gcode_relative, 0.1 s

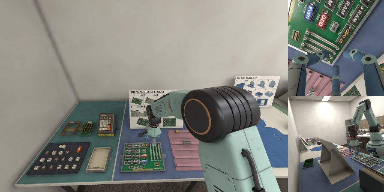R 471 138 65, -1 0 -100, 100 0 -1, 38, tips 0 -28 147, 23 13 147, -23 13 147. Base. Camera 63 207 690, 83 -3 -56, -4 -100 0

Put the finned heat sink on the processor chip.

G91 G1 X0.9 Y-25.3 Z0.0 A0.0 B0.0 C0.0 S40.2
